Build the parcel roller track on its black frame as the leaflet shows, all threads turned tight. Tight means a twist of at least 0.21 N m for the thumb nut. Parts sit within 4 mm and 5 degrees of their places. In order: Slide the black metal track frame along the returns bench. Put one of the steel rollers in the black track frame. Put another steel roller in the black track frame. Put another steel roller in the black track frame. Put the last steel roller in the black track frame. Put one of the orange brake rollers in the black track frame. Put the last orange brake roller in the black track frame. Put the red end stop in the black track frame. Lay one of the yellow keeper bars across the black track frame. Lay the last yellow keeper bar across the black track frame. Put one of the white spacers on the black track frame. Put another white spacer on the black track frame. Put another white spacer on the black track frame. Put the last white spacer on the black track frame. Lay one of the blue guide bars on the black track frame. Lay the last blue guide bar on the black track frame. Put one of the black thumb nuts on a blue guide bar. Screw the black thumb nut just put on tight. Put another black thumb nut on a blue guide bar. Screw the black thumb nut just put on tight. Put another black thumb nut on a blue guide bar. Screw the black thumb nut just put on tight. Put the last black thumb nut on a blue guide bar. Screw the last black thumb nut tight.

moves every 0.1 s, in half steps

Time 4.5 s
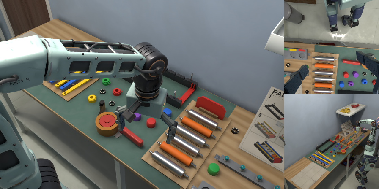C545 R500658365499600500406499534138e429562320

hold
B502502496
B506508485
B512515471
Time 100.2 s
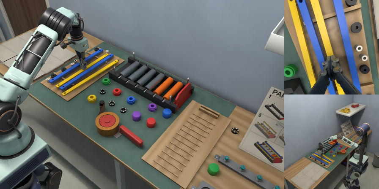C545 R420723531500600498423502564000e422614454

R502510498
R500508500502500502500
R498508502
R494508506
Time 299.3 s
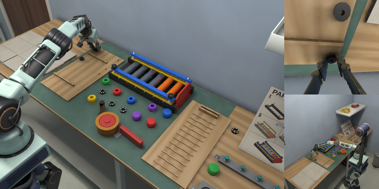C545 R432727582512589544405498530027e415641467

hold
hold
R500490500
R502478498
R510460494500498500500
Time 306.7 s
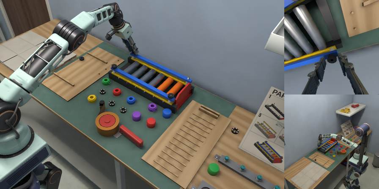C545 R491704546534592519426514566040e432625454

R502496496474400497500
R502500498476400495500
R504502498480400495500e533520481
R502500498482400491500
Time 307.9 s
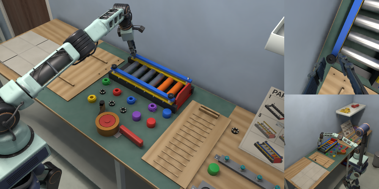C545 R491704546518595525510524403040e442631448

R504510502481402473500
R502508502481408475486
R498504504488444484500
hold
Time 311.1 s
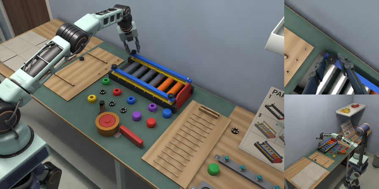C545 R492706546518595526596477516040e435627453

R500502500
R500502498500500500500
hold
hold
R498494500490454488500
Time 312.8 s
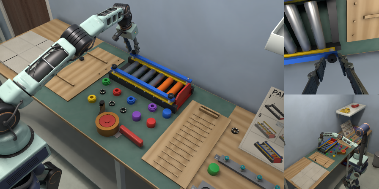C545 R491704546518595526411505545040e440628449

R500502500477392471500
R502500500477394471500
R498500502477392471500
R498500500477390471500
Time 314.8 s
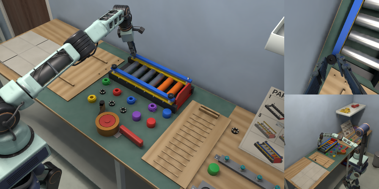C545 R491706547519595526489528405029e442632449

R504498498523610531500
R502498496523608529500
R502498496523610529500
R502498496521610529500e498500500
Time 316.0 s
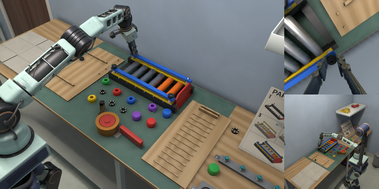C545 R491706546518595526456485589028e439629451

R502496498525612531500
R502496498525610531500e500494498
R502496496523610529500
R502496496523610529500
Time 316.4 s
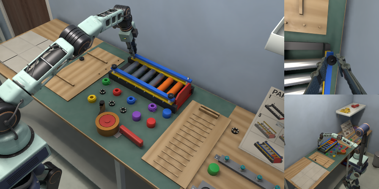C545 R491706547518595526539469587029e438629451

R500496496523610529500
R500498496521610529500
R500498496519604529511
R500498496513566520500
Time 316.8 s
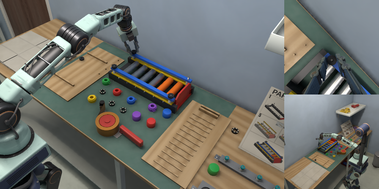C545 R492706546518595526593475525031e436628453

hold
hold
hold
hold
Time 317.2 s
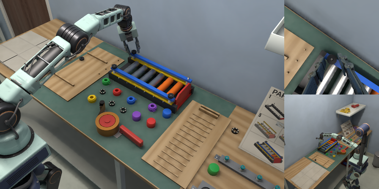C545 R492706546518595526596478516040e435628453

R500496500492456486500e508494492
R498492498481410475500
R498490496477394471500
R498492498477392471500
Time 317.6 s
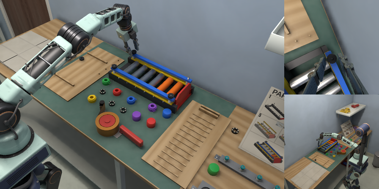C545 R491704546519595526563468571040e437626451

R500494500477390471500
R502498500477392471500
R500502500477394471500
R498502500477392471500
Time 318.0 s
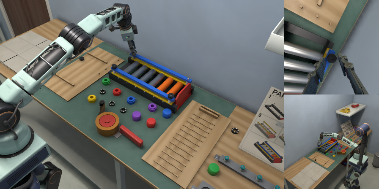C545 R491704546519595526484477596040e438627450

R500500498477392473500e512508492
R502500498477390471500
R502500500479394471500
R498500502477392471500
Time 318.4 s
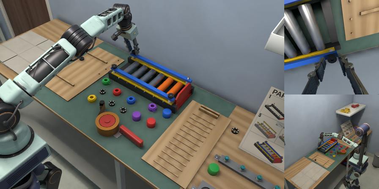C545 R491704546519595526416502554040e440628449

R500500500477392471500
R500502500477392471500
R500500500477392471500
R500500500477390471500e508508494
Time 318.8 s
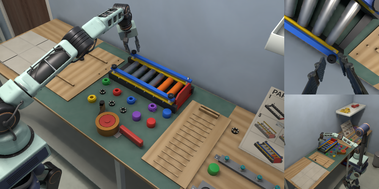C545 R491704546518595526407525475040e441629449

R500500500477392471500
R500502500477390471500
R500500502477392471500
R502500500479394471500
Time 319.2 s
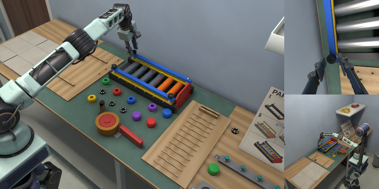C545 R491704546518595526462531413040e442631448

R500504500479392471500
R502506502477390469500e508514498
R500510504477390469500
R502510502479400473486
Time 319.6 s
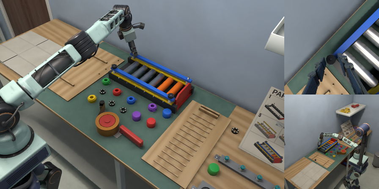C545 R491706546519595526545515412040e444633448

R500504502488438484500
R500502500496478494500
hold
R502500498502508502500
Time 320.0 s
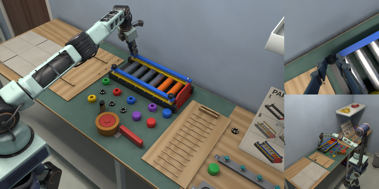C545 R491706546519595526560510421029e444633448

R502500500508546512500
R502500500517586524495
R502500500523604529500
R502498498525608529500
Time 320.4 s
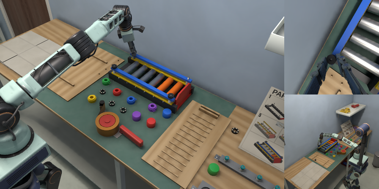C545 R491706547519595526500526404029e442633449

R504498498525610529500
R504498498523610529500
R502498496523610531500e500498502
R502498496523610531500
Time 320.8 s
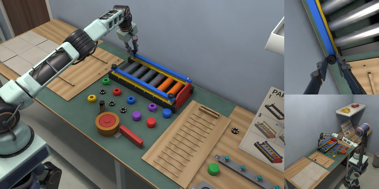C545 R491706547518595527425531441028e442631449

R502500496523610529500
R502500496521608529500
R502500496521610531500
R500498496523608531500
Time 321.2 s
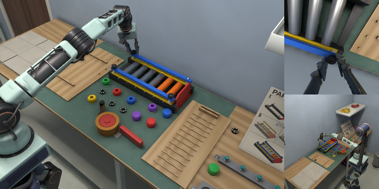C545 R492706547519595526403514519028e440631450

R500498496523610529500e500494498
R500498496523612531500
R500496496523608531500
R500498498523608529500
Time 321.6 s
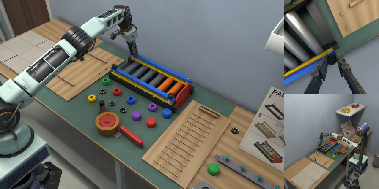C545 R492706547519595526448487584028e440629450

R500498498523608529500
R500496498523610531500
R502496496525612531500
R502496496525612529500
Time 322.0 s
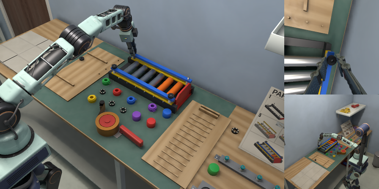C545 R491707547519595526530469590029e438629451

R500496496523608529500
R500496496523608529500e500494500
R500498496523610529500
R500498496521602529511
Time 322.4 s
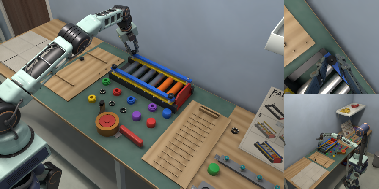C545 R492706547519595526590472534028e437627451

R500498496513564520500
R500498496504524508500
hold
hold
hold
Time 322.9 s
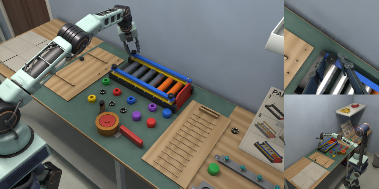C545 R492706546518595526596477515040e436627452

R498496500490454486500
R496492498481410475500
R498490498477392471500
R500492496477390471500
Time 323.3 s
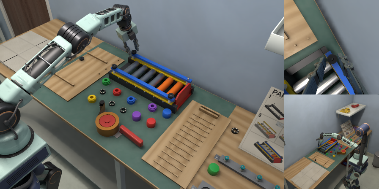C545 R491705546519595526571469563040e437626451

R500496498477390471500
R500498500477392471500
R500500500477394471500
R502500500477392471500e512508492
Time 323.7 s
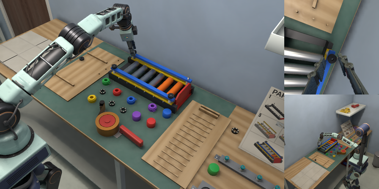C545 R491704546519595526494475597040e438627450

R502500500477392471500
R502502500477392471500
R498502500477392471500
R500500500479392471500
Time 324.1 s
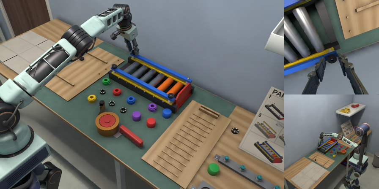C545 R491704546519595526422499562040e440628449

R500500500477392471500
R500500500477394471500
R498500502477392471500
R500500500477392471500e508510494
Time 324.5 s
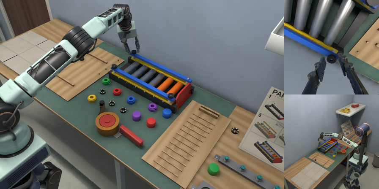C545 R491704546518595526404523484040e441629448

R500500500477394471500
R502502500477394471500
R500500500479392471500
R500500500477390469500
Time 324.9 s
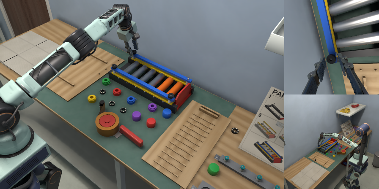C545 R491704546519595526453532417040e443630447

R500502502477392471500
R500508504477392471500
R502510502477394471500e506514498
R502508500479400473486e508514498
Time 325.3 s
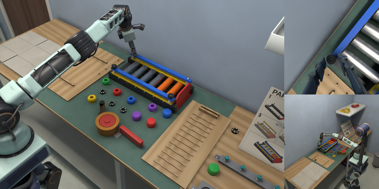C545 R491705546519595526535518408040e443632448

R502506502487438482500
R500502500496478494500
hold
R500500498500500500500
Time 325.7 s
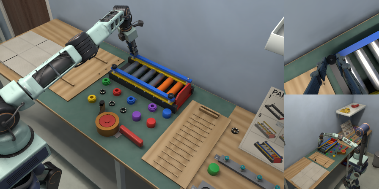C545 R491706547519595526561510421029e444633447

R500500498500500500495
R500500498502508502500
R500500498508546514500
R500500500519588525500
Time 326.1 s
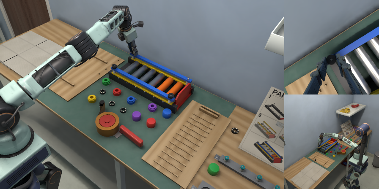C545 R491706547519595526549514414030e443633448

R500500500523606529500
R502498498525610529500
R502498498525612531500
R502498498525610531500
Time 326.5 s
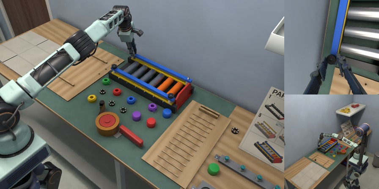C545 R491706547519595526469531410030e442632449

R502498496523608529500e502496496
R502498496523610529500
R502498496523610529500
R500498494523610531500
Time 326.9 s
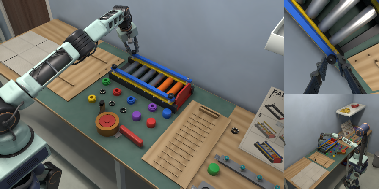C545 R492706547519594527409527468030e442631449

R500498494523610531500
R500498496523610531500
R498496500523610531500
R500496500523610529500
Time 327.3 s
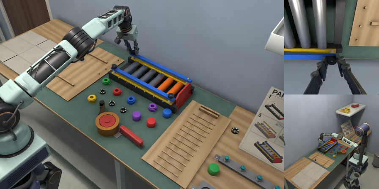C545 R491707546519595526413503549028e441629449

R500496500523608529500e498496500
R500498498523606529500
R502500498525608531500
R500502498525608531500
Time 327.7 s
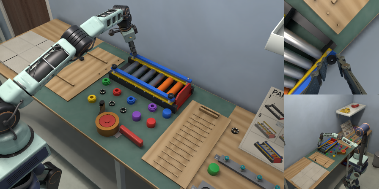C545 R491706546519595526478478595029e439628450

R500502498523608529500
R500502498523608529500
R500500498523608531500
R500500498525610531500
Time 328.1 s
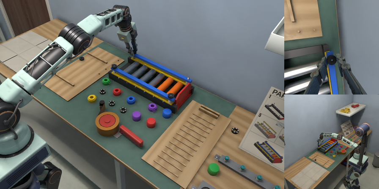C545 R491706547519595526557468575029e438627451

R500500498523610529500
R500500496521602527511e498498502
R500500496513562520500
R498500496504522508500
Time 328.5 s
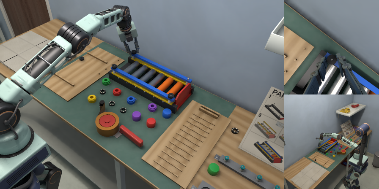C545 R491706546519595526596476517036e437627451

hold
hold
hold
R500498500490454488500
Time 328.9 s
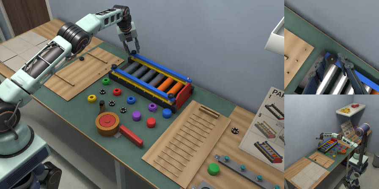C545 R491706546519595526596477515040e437626451

R500494498481410475500
R500492498477394471500
R500490498477392471500
R498496498477390471500
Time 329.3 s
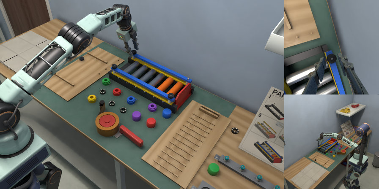C545 R491704546519595526554468578040e438626450

R500498498477394471500
R500500500477392471500
R500502500477392471500
R500502500477392469500e514508496
